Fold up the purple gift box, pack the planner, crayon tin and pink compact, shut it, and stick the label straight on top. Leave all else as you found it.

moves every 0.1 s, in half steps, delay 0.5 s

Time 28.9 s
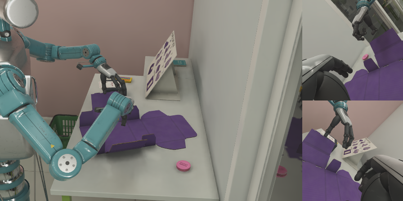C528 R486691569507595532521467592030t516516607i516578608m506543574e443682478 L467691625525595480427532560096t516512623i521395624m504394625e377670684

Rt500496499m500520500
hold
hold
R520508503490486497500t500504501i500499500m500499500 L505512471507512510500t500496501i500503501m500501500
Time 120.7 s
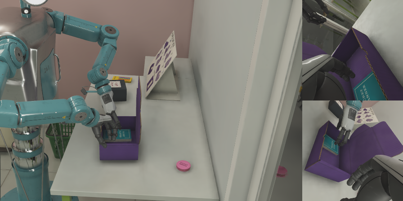C528 R471692527527596496544491589028t515525625i521568626m505569625e387634474 L471713593530594514466497594082t502505622i521410627m504407625e456644679

L500490503t512498502i500495499m500501500
L501474504t511492502i500500499m500503500
L501454504t506485502i500507501m500505500e506466508
L501438504500498500500t502481501i500511501m500506500e508456507
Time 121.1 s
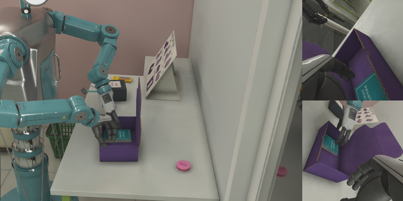C528 R471692527527596496544491589028t515525625i521568626m505569625e387634474 L471712593530594513466498594081t503503623i521410627m504407625e456644679

L501438522497486500500t500503499i500498500m500498500e503464520
L503448548494470499500
L503458580492452499500m500495500
L498468607492442499500
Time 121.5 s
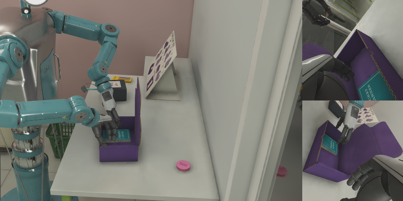C528 R471692527527596496544491589028t515525625i521568626m505569625e387634474 L471709594530594513466498594077t514499625i521407626m504408625e456642680

L496484624492438499500e468508584
L496498631490438497500e461510587
L504510632492440499500e452512589
L514516632492442499500e445512587
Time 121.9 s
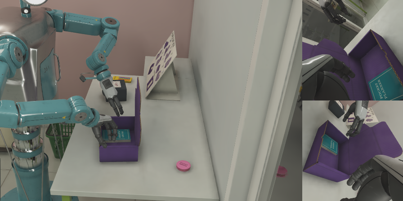C528 R471692527527596496544491589028t515525625i521568626m505569625e387634474 L472696600529595514453501588074t515497625i521408626m504408625e456635685

L519518631492444499500e439506581
L518518630492446499500e433502578
L518518630493446498500e433496571
L518516630493446498500e433494561
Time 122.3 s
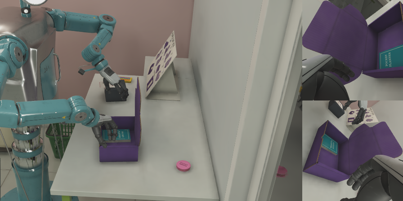C528 R471692527527596496544491589028t515525625i521568626m505569625e387634474 L471694626522596518420508559078t515499624i521407626m504407625e450637702

L515514629492446499500e433490553
L513512630492446499500e433486548
L509510628492444499500e439482541
L508508627492444499500
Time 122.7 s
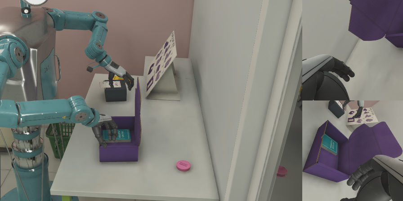C528 R471692527527596496544491589028t515525625i521568626m505569625e387634474 L474697654515597519403511522078t515499624i521407626m504407625e437638720

L507508625492442499500
L504508625492440499500
L498508624490436497500
L494512622490434497500
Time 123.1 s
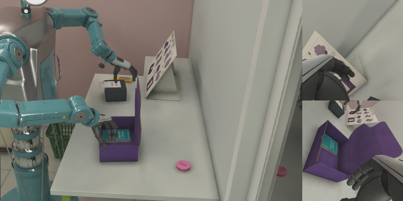C528 R471692527527596496544491589028t515525625i521568626m505569625e387634474 L477700682509598518402512481078t515499624i521407626m504407625e422636733

L488518614490434497500
L484524605492436499500
L480534593492438499500
L476544581490440497500
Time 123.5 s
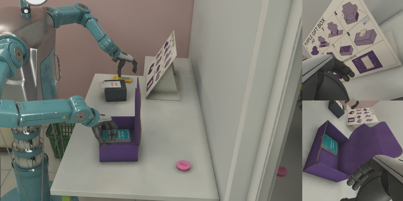C528 R471692527527596496544491589028t515525625i521568626m505569625e387634474 L478702708503599513420510441078t515499624i521407626m504407625e411633739

L471550562492448499500
L469546546494458499500
L481530524497476500500e506500498
L493512508
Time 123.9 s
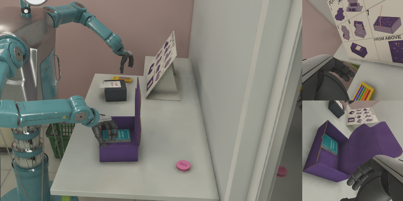C528 R471692527527596496544491589028t515525625i521568626m505569625e387634474 L475706731500600506456505410078t515499624i521407626m504407625e406632741

L500500500
L499500498500500500500
hold
L500500500
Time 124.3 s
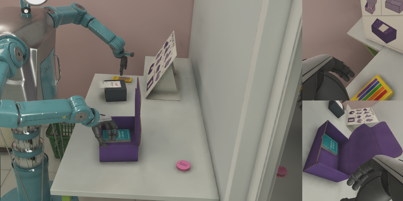C528 R471692527527596496544491589028t515525625i521568626m505569625e387634474 L470716743500600500490500401078t515499624i521407626m504407625e406634741

L501510502
L500532503
L500548503500502500500t500495500i500503500m500505500
L500546503i500508500
L501538502m500505500
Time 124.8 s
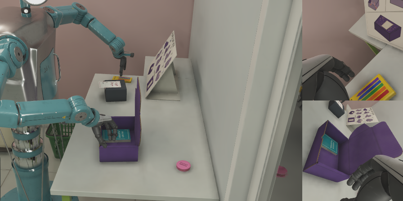C528 R471692527527596496544491589028t515525625i521568626m505569625e387634474 L469716744500600499492499400078t515499624i521407626m504407625e406633741

L501528502502500499500t500495500i500502500m500505500
L500520500t500499500i500498500m500501500
Lt500495500i500501500m500502500
Lt500499500i500499500m500502500
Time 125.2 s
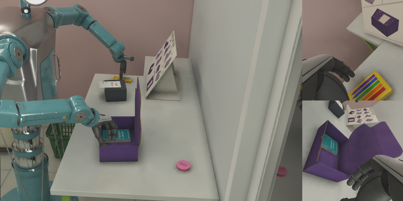C528 R471692527527596496544491589028t515525625i521568626m505569625e387634474 L469723744500600499491499400074t515498624i521408626m504409625e408635740

Lt500498500i500503500
Lt501494500m500503500
Lt501488499i500506499m500504499
Lt501483498i500509499m500506499
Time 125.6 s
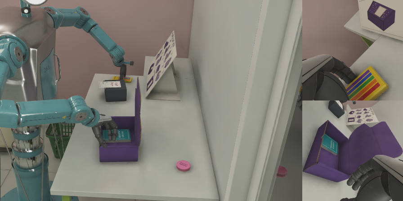C528 R471692527527596496544491589028t515525625i521568626m505569625e387634474 L469729744500600500491500400065t515493624i521412626m504413625e410638738

Lt501482498i500512499m500508499
Lt500483498i500512499m500510499
Li500512499
L500492500t500483497
L500480500t501482497
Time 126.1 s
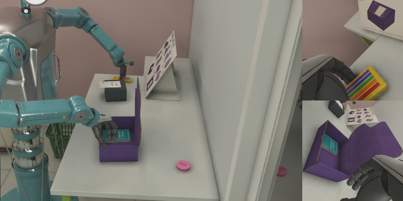C528 R471692527527596496544491589028t515525625i521568626m505569625e387634474 L469729744500600500491500400056t516487624i521416626m504417625e410638738

L500462500
L500452500
L500464500
L500484500
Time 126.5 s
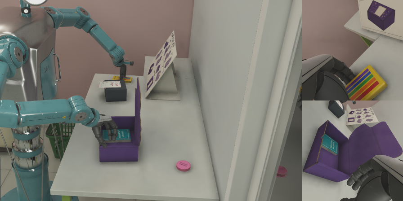C528 R471692527527596496544491589028t515525625i521568626m505569625e387634474 L469729744500600500491500400050t515484624i521419625m504419625e410638738

hold
hold
hold
L501474482500516500500
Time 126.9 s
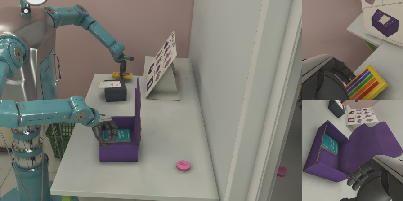C528 R471692527527596496544491589028t515525625i521568626m505569625e387634474 L469720744500600500491500400050t516484624i521419625m504419625e407635740

L501450459500534500500
L503436438500548500500
L505438421500558500500
L507446410500562500500
L506458402498564501500
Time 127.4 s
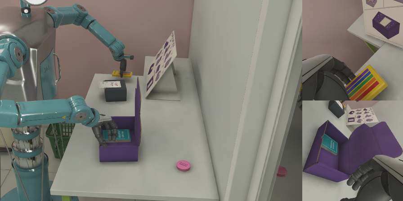C528 R471692527527596496544491589028t515525625i521568626m505569625e387634474 L469720744500600500491500400050t516484624i521419625m504419625e407635740

L507468397498564501500
L505476394500564500500
L504482389500564500500
L502484386498564501500e527502492
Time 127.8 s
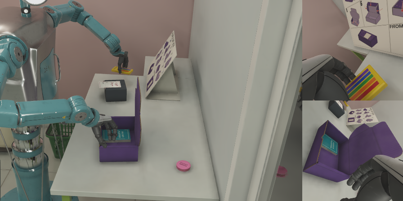C528 R471692527527596496544491589028t515525625i521568626m505569625e387634474 L470708732501600500459500409050t516484624i521419625m504419625e401630742

L500486384498562501500e532502493
L498486384497562500500e538508487
L495486384498562501500e544510485
L493484385500562500500e550508480
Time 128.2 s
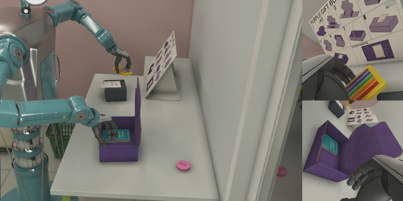C528 R471692527527596496544491589028t515525625i521568626m505569625e387634474 L471700708500600501419501442050t516484624i521419625m504419625e402630742

L494482382500562500500
L491482379498564501500
L492482380498564501500
L494484382497562500500e571504451
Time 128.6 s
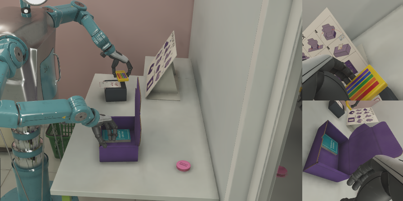C528 R471692527527596496544491589028t515525625i521568626m505569625e387634474 L471698686500600500402500478050t516484624i521419625m504419625e407631741

L496486378497562500500e576498445
L498490374500564500500e583496430
L500496374500564500500e581494418
L504504376499562498500
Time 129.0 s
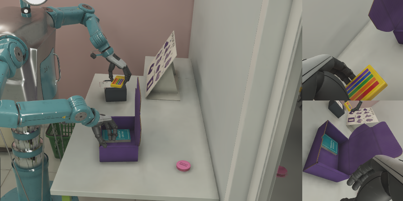C528 R471692527527596496544491589028t515525625i521568626m505569625e387634474 L470694661500600501403500524050t516484624i521419625m504419625e420633735

L510516377497560500500
L517526380498558501500
L523538385500554500500
L526546392499548498500
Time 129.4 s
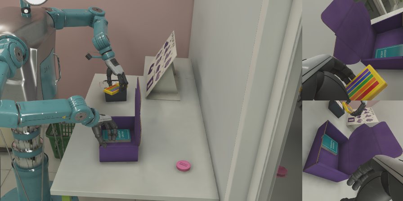C528 R471692527527596496544491589028t515525625i521568626m505569625e387634474 L468691632500600501428499570050t516484624i521419625m504419625e440633718

L526546412497538500500
L523538438497528500500
L513524468499516498500
hold
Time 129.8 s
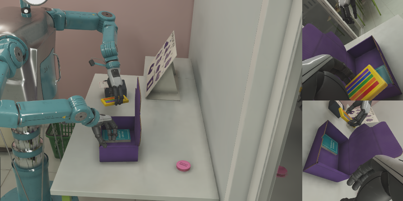C528 R471692527527596496544491589028t515525625i521568626m505569625e387634474 L470694609500600500460499592050t516484624i521419625m504419625e451633702

L501502502500500500500
L501500502
Le502492499
hold
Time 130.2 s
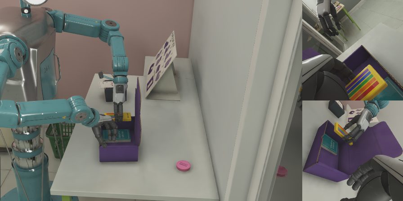C528 R471692527527596496544491589028t515525625i521568626m505569625e387634474 L475703590500600500488500599050t516484624i521419625m504419625e456639682

hold
hold
L498524504
L496548505
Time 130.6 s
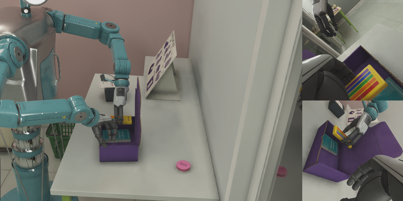C528 R471692527527596496544491589028t515525625i521568626m505569625e387634474 L476704589500600500491500600050t516484624i521419625m504419625e456640680

L495560504
L495560504
L497558502
L498554501
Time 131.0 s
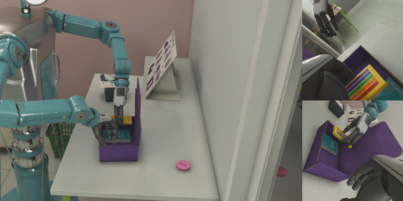C528 R471692527527596496544491589028t515525625i521568626m505569625e387634474 L476704589500600500491500600050t516484624i521419625m504419625e457639680

L500538500
L500520500t501486498i499508499m500506499
L502506499t500495500i500503500m500502500
Lt500501500i500499500m500499500
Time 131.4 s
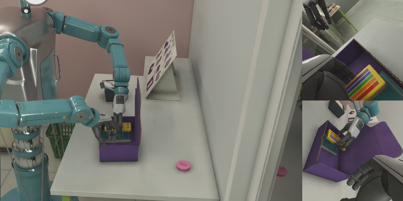C528 R471692527527596496544491589028t515525625i521568626m505569625e387634474 L475716590500600500491500600050t516484624i521419625m504419625e455645679

Lt500501500i500499500
Lt500501500i500498500m500498500
Lt500502500i500497500m500497500
Lt500506500i500495500m500495500
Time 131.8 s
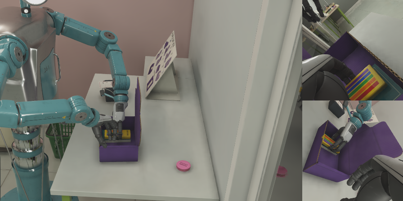C528 R471692527527596496544491589028t515525625i521568626m505569625e387634474 L475724590500600500491500600050t516484624i521419625m504419625e453650678

Li500497500m500497500
Li500499500m500499500
hold
hold
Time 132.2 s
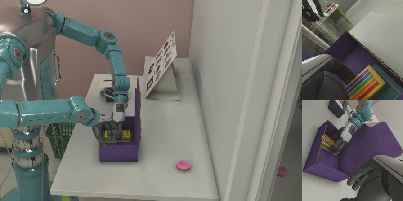C528 R471692527527596496544491589028t515525625i521568626m505569625e387634474 L475724590500600500491500600054t516487625i521418625m504418626e453651677

hold
Rt500495500i500505500m500505500 L500492500
Rt500489500i500511500m500510500 L500482500e506482505
Rt500484500i500516500m500515500 L500458500
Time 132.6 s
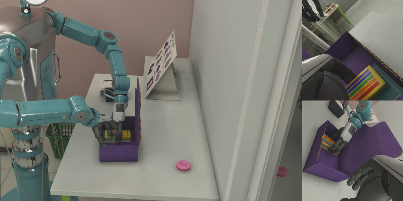C528 R471692527527596496544491589028t515525625i521568626m505569625e387634474 L475724590500600500491500600063t516492625i521414625m504414626e453651677

Rt500482500i500517500m500517500 L501436502
Rt500482500i500518500m500518500 L500422500
R500502497500502500500t500487500 L500422503t500498500i500503500m500503500
R508508477498508501500 L496432518500498500500t500492500i500508500m500509500
R515516451494518502500 L492448539499494498500t500489500i500512500m500512500e497462550
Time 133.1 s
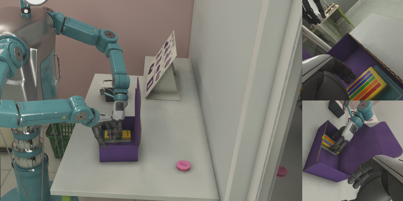C528 R471692527527596496544491589042t515519625i521576626m504575625e387634474 L475721590500600500491500600063t516492625i521414625m504414626e454649678

R524524429491526504500 L485460566498492497500t499489500i500512500m500512500e486466578
R527530417491532504500 L480470593496490495500t499490500i500511500m500506500e472474599
R525528424491530504500 L480484606495490496500t500492500i500505500m500506500e458484610
R519520438492524503500 L479492608495490496500t500497500i500503500
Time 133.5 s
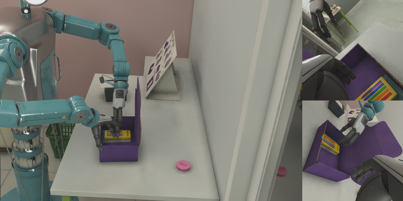C528 R472692525527596495546491588082t515498625i521596626m504595625e387634474 L475704591500600500490500600058t516490625i521417625m504417626e456639683

R512510466 L483498610498488497500i500502500m500501500
R505504486497504500500 L486498611498488497500t500495499i500505499m500503499
L488498610498490497500t500498500i500501500m500501500
L490498606498492497500
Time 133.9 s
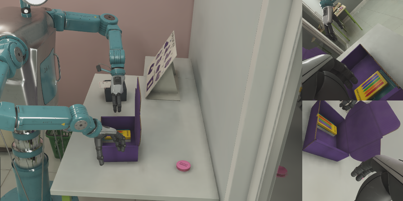C528 R476697511522596486562497579083t515497625i521596626m504596625e387634474 L472698606504600497484503599035t515479625i521430626m504428626e453634696

L490498590498494497500
L492500569499494498500
L496502538
L500502513
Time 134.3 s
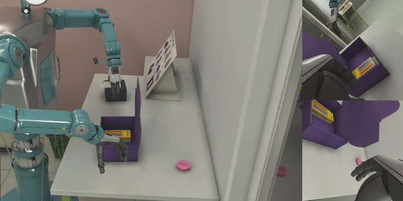C528 R478699504520596481568500573083t515497625i521596626m504596625e387635475 L469697629507600495476507597028t515475624i521434625m504431625e440633719

L501500502
hold
hold
B500497504
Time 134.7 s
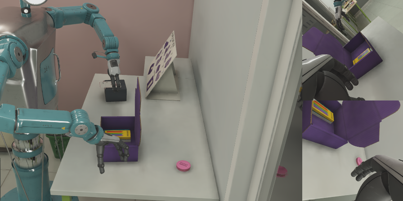C528 R478699504520596481568500573083t515497625i521596626m504596625e387635475 L467697646509599493472509596028t515475625i521432625m504432626e424631732

B499487516
R500500500 B499472533
B499459548
B500450558
B501446564
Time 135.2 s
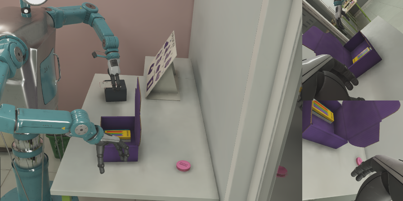C528 R478699504520596481568500573083t515497625i521596626m504596625e387635475 L467697647509599494472509596028t515475625i521432625m504432626e423631733

B501446565
B500450560
B500459550
B500471536
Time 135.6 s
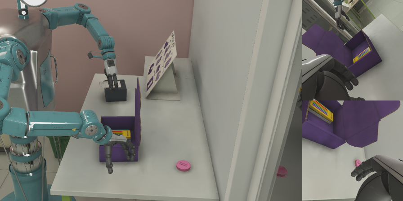C528 R486699504522596483561500579083t515497625i521596626m504596625e399635466 L462697645510599494463509593028t515475625i521432625m504432626e411631727

B500484520
hold
hold
hold
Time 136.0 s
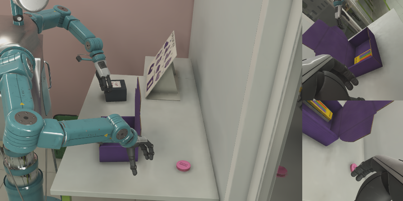C528 R505699506524596487545500590083t515497625i521596626m504596625e426635452 L454697640511599497446509584028t515475625i521432625m504432626e388631710

hold
hold
hold
hold
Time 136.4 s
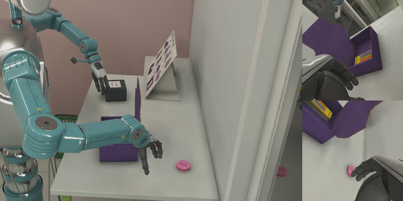C528 R512699507525596489538500593083t515497625i521596626m504596625e438635448 L452697637511599497440508580028t515475625i521432625m504432626e380631703

R521506522
R545510543
R566514568501500502500
R577514585
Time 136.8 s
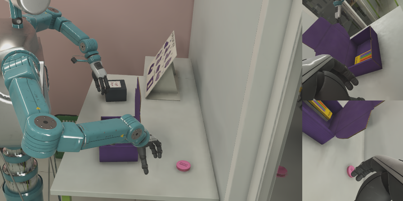C528 R512699508525596489538500592083t515497625i521596626m504596625e437635448 L452697638511599497440509580028t515475625i521432625m504432626e381631703

R580514595501500502500
R580514595501502502500
R577526592
R571540584
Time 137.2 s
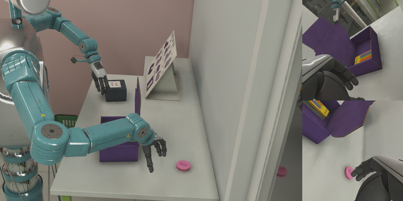C528 R518701513525596490538500592083t515497625i521596626m504596625e440643452 L452697638511599497440508580028t515475625i521432625m504432626e381631703

R554552562500500500500
R537552535
R520536513
R507514502
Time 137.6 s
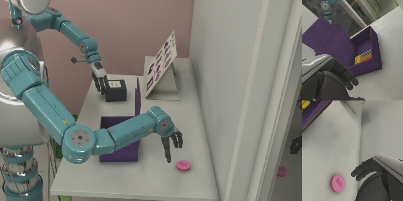C528 R535704533523597491539500592083t515497625i521596626m504596625e455658472 L452697638511599497440508580028t515475625i521432625m504432626e381631703

hold
hold
R500500500
R500514500t500501500m500499500
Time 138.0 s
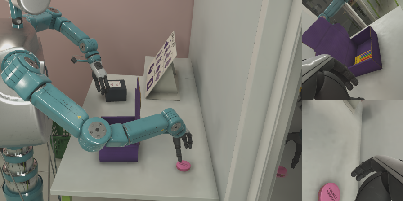C528 R545714544522597490538500592083t515497625i521596626m504596625e464662492 L452697638511599497440508580028t515475625i521432625m504432626e381631703

R501540502t500505500i500497500m500498500
R500556500t500503500i500496500m500495500
R500552500t500503500m500495500
R498540501t500503500i500497500m500495500
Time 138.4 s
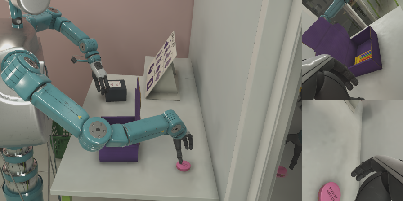C528 R545715544523597491539500592083t515497625i521596626m504596625e465663493 L452697638511599497440509580028t515475625i521432625m504432626e381631703

R500530500i500496500m500496500
R500518500t500503500
R500508500t500503500i500497500
Rt500499500i500501500
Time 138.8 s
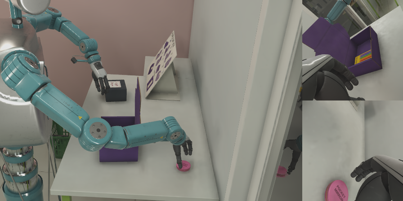C528 R545723544523597491539500592077t515501625i521593626m504593625e464665496 L452697638511599497440508580028t515475625i521432625m504432626e381631703

Rt500505500i500497500m500497500
Rt500512500i500492500m500495500
Rt501518499i500488499m500493499
Rt501513499m500494499
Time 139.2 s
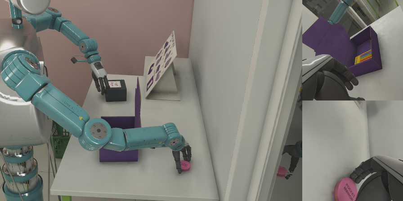C528 R545729545523597491539500592069t515504625i521589626m505588625e464667498 L452697638511599497440509580028t515475625i521432625m504432626e381631703

Rt501515498i500488499m500491499
R500496500
R500486500t500516497i500486498m500491499
R500472500t500517497i500486498m500492499
R502454499
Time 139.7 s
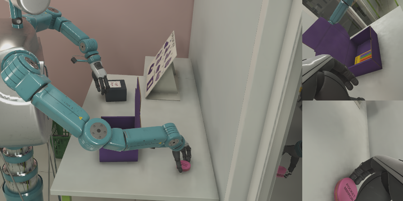C528 R545728545523597491539500592054t515514625i521583625m505583625e464667498 L452697638511599497440509580028t515475625i521432625m504432626e381631703

R500454500t501519497i499488499
R500474500
hold
hold
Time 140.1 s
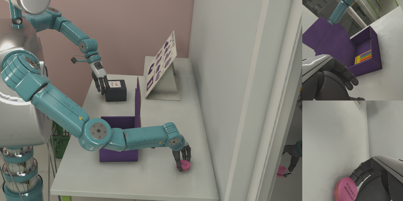C528 R545727545523597491539500592050t516515625i521581625m504580625e464666498 L452697638511599497440509580028t515475625i521432625m504432626e381631703

R480480487
R459460469e477490430
R437448447500502500500
R422446436
